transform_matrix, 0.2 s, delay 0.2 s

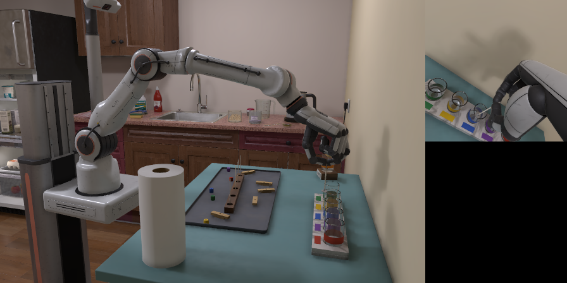R 849 88 179, 7 1 -100, 99 11 7, 0, tips 24 56 154, 27 74 156, 10 64 89, -14 60 79, -31 60 72. Base. Camera 938 -971 486, -39 89 -22, 92 40 0
matrix: -0.112 0.991 0.073 0.849 0.994 0.111 0.009 0.088 0.001 0.073 -0.997 0.179; gripper: 0.000; thumb: 0.024 0.056 0.154; index: 0.027 0.074 0.156; middle: 0.010 0.064 0.089; ring: -0.014 0.060 0.079; little: -0.031 0.060 0.072
base: 0.000 0.000 0.000

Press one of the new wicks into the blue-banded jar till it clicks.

matrix: -0.104 0.990 0.091 0.875 0.995 0.104 0.007 0.083 -0.002 0.091 -0.996 0.128; thumb: 0.026 0.066 0.149; index: 0.029 0.065 0.151; ring: -0.014 0.061 0.079; little: -0.031 0.059 0.072
